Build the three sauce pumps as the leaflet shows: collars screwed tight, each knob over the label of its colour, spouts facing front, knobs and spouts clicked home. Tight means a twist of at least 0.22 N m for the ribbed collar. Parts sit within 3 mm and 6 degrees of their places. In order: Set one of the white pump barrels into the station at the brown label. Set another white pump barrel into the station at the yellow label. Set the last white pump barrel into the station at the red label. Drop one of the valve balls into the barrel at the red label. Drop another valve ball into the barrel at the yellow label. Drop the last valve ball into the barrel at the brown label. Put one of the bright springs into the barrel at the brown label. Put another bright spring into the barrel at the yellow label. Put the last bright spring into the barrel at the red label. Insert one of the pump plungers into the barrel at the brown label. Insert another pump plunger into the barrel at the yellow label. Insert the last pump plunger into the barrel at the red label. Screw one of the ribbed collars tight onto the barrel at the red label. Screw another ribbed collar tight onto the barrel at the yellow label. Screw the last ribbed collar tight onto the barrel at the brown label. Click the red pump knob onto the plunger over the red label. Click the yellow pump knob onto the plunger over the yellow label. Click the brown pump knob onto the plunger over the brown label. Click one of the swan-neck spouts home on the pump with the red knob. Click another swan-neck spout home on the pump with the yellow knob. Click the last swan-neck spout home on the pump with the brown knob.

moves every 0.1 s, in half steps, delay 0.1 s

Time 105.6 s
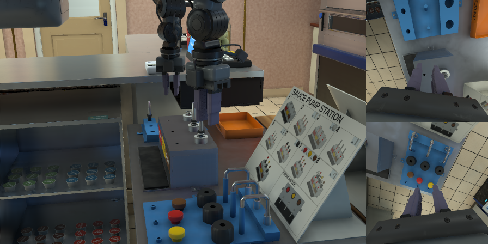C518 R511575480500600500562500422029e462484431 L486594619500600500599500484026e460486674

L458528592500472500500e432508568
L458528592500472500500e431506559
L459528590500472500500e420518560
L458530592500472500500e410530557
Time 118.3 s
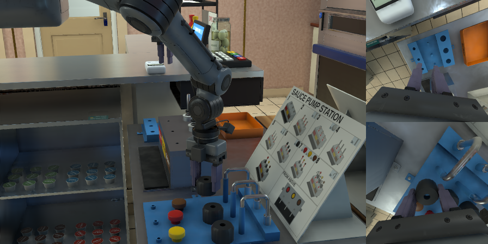C518 R511626506500600500581500442051e483509457 L481575670500600500593500463026e421476701

R499400533499492502500e510444495
R496406549499480502500
R496412562499468502500
R496418572500464500500
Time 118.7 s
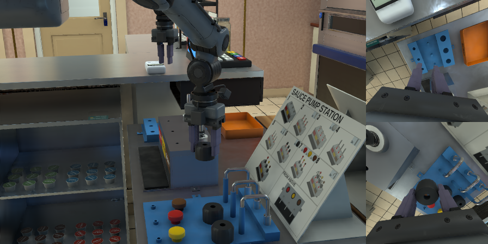C518 R510604514500600500587500452051e485498456 L481575670500600500593500463026e421476701

R496420576500466500500
R495426580499468502500
R494434586499466502500
R493448594500460500500
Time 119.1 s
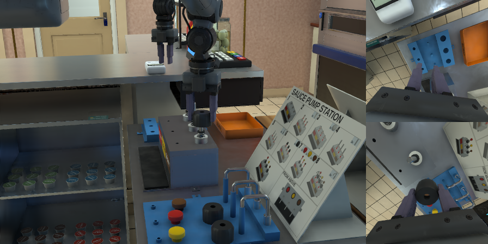C518 R509587531500600500597500476051e490489465 L481575670500600500593500463026e421476701

R493464600500454500500e529474586
R494480607500452500500e525466599
R493492608500450500500e518466608
R492498606500452500500e510480609
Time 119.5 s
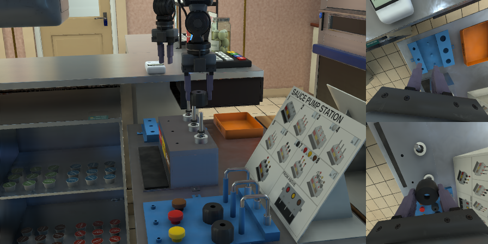C518 R508581554500600500599500511051e496483484 L481575670500600500593500463026e421476701

R493496608502452501500
R493496608502452501500
R493496608501452498500
R494498607501454498500
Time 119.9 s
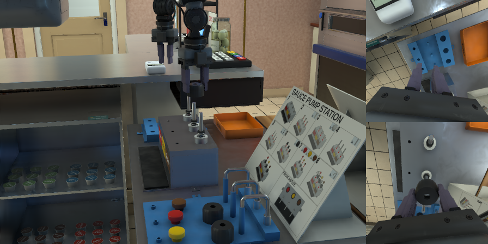C518 R506580577499600500589500546051e497480508 L481575670500600500593500463026e421476701

R494498598500458500500
R494498576500468500500
R497498551501478498500
R499500525502488499500
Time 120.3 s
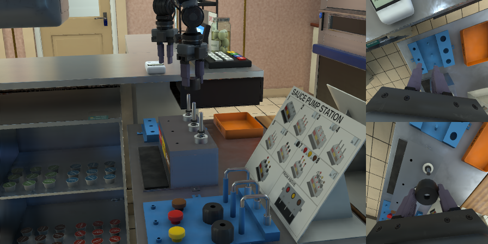C518 R505580597500600500572500569051e492480529 L481575670500600500593500463026e421476701

R500500508
hold
hold
R493512508
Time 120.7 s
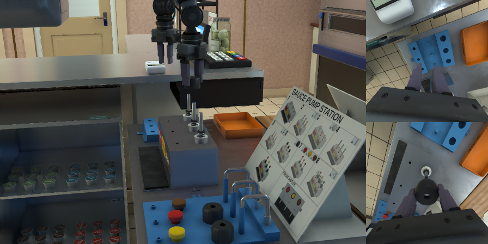C518 R505580599500600501570499572051e491480532 L481575670500600500593500463026e421476701

R487526517
R484538518
R488546513
R494548507
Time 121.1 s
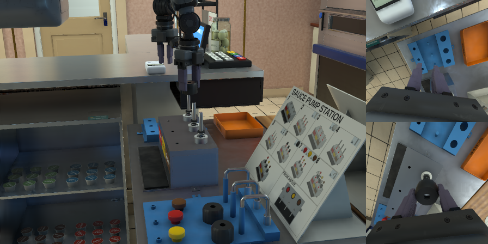C518 R502586602500600501570500572051e490483535 L481575670500600500593500463026e421476701

R497544503
R500536500
R500534500
R500542500
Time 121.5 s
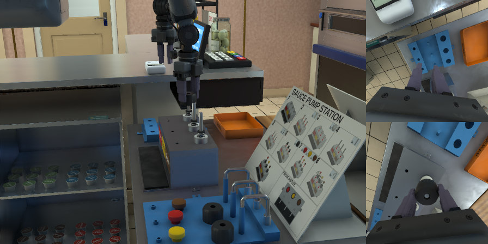C518 R502595602500600501570499572051e488490538 L481575670500600500593500463026e421476701

R498552499
R498544499
R500530500
R502514501
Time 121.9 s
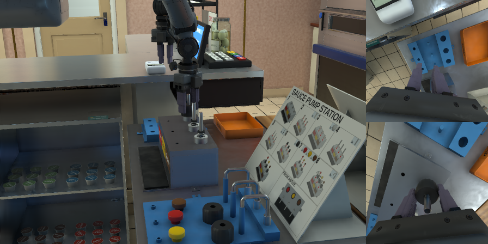C518 R501605602500600501570500572051e487496540 L481575670500600500593500463026e421476701

R500504500
hold
hold
R500504500500542500500
R500504500500586500500
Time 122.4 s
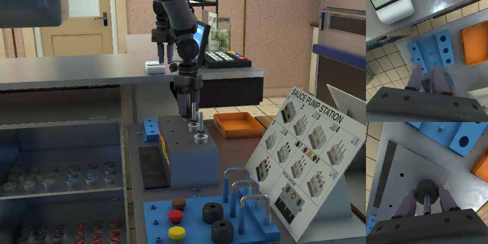C518 R501606602500600500573500569051e486497540 L481575670500600500593500463026e421476701

R500504500500602500500
R500504500500602500500
R500504500500604500500
R500504500500604500500
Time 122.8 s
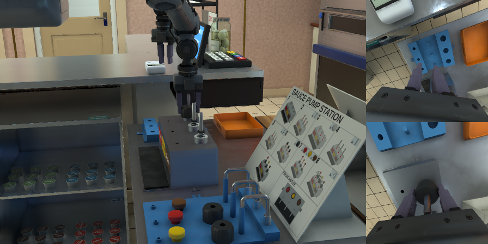C518 R501606602500600500600500501051e486503538 L481575670500600500593500463026e421476701

R502504501500604500500
R502504501502604501500
R502504501502604501500
R502504501502604501500
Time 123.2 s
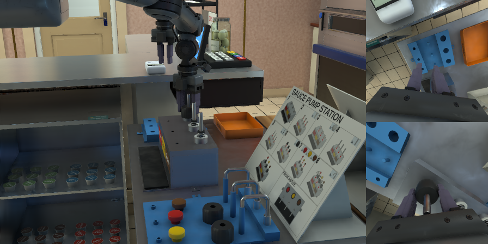C518 R501606602500600500572500430051e486509536 L481575670500600500593500463026e421476701

R502504501502604501500
R502504501501602502500e498510499
R502504501501604502500
R502504501500604500500e498504499
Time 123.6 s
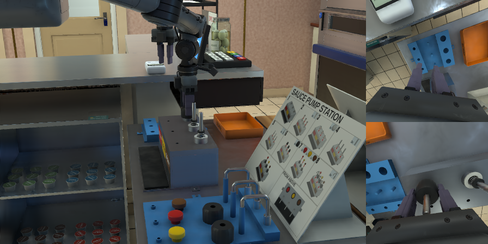C518 R501606602500600500503500400051e485513536 L481575670500600500593500463026e421476701

R502504499500604500500e500498500
R502504499500604500500e500500500
R502504499500604500500e501502498
R502504499500604500500e499506498
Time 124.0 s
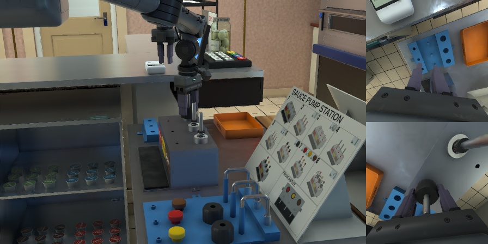C518 R501606602500600500432500427051e485514536 L481575670500600500593500463026e421476701

R502504499500602500500e499504498
R501504498500602500500e501498498
R501504498500604500500
R501504498500604500500e500502500
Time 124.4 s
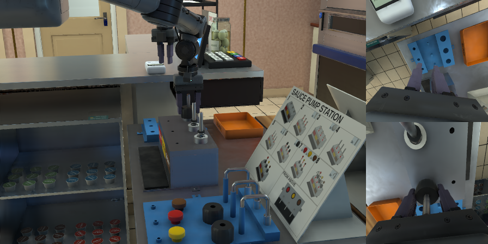C518 R501606602500600500400500495051e485514536 L481574670500600500593500463026e421476701

R501504498500604500500e501498498
R501504498500604500500e501500498
R501504498500604500500e501500498
R501504498500598500500
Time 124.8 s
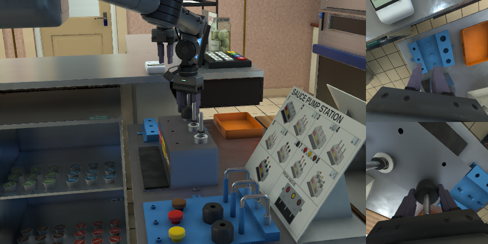C518 R502606602500600500426500567051e485514536 L481575670500600500593500463026e421476701

R501504498500572500500e499506498
R501504498500542500510
R501504498500518500508
hold
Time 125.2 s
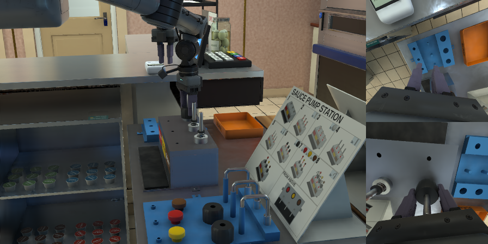C518 R502606602500600500463500593051e484515536 L481575670500600500593500463026e421476701

R500504500500502500500
hold
hold
R500498500500492500500
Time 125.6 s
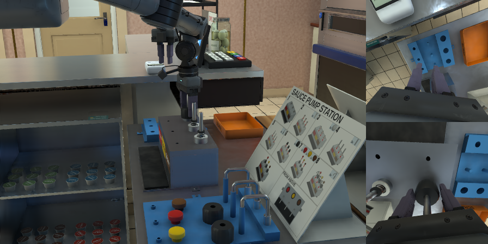C518 R502607602500600500464500593059e484515536 L481575670500600500593500463026e421476701

R501498498500456500500
R500500500500418500500
R500500500500402500500
R500498500500398500500
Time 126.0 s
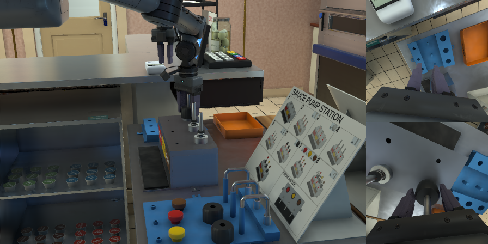C518 R502607602500600500429500570059e485513536 L481575670500600500593500463026e421476701

R500500500500396500500e505472506
R502500501500396500500
R502500501500398500500
R500500500500398500500
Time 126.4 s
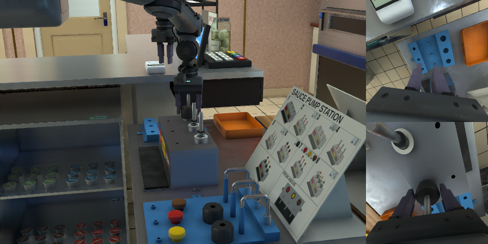C518 R502607602500600500400500500059e486508537 L481575670500600500593500463026e421476701

R498498499500396500500e503466509
R500498500500396500500
R500500500500398500500
R500500500500398500500
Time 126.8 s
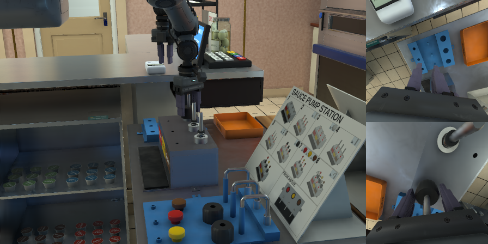C518 R502607602500600500430500429059e486501540 L481575670500600500593500463026e421476701

R500500500500398500500e498486506
R500498500500398500500e500498500
R500500500500398500500e500504494
R500500500500398500500e500502494
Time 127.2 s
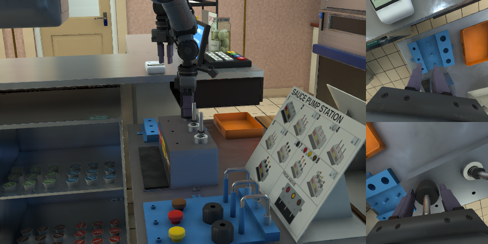C518 R502606602500600500500500400059e486498541 L481575670500600500593500463026e421476701

R500500500500398500500e500500500
R500500500500396500500e499496502
R500500500500396500500e499496502
R500500500500396500500e500500500
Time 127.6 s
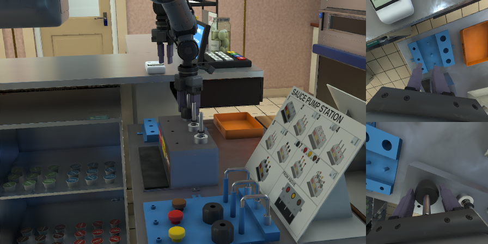C518 R502606602500600500571500430059e486498541 L481574670500600500593500463026e421476701

R500500500500398500500e501504498
R500500500502398501500e503502497
R500500500502398501500e502498499
R500500500500402500500e499498498
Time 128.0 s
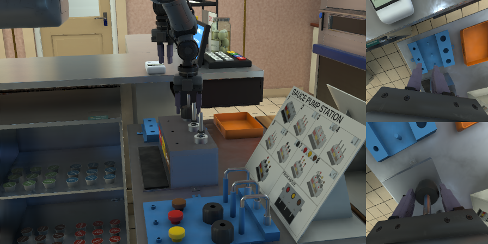C518 R501606602500600500600500500059e486498541 L481575670500600500593500463026e421476701

R500500500500428500500
R500500500500458500500e500500500
R500500500500482500500
R500500500
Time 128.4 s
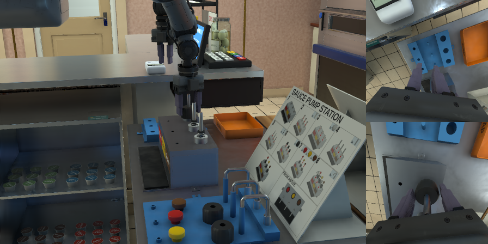C518 R501606602500600500589500545059e486498541 L481575670500600500593500463026e421476701

hold
R500500500500500500489
hold
hold
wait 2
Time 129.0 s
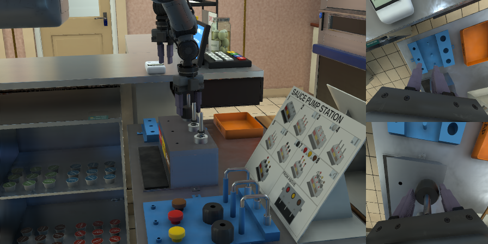C518 R501606602500600500589500546052e486498541 L481575670500600500593500463026e421476701

hold
hold
R500500500500500500494
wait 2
R500500500500544500500
R500500500500588500500
R500500500500602500500
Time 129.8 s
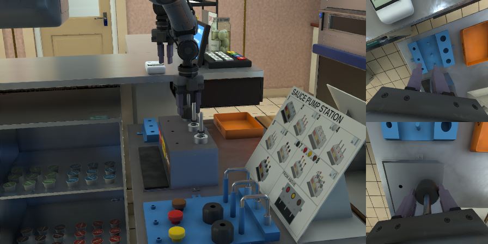C518 R501606602500600500597500524051e486499540 L481575670500600500593500463026e421476701

R502500501500604500500
R502500501500604500500
R502500501500602500500
R502500501500602500500
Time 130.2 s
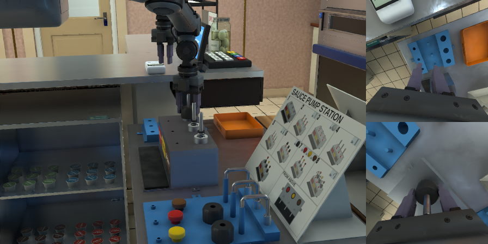C518 R501606602500600500586500449051e486506538 L481575670500600500593500463026e421476701

R502500501500604500500
R502500501500604500500
R502500501500602500500
R502500501499604502500
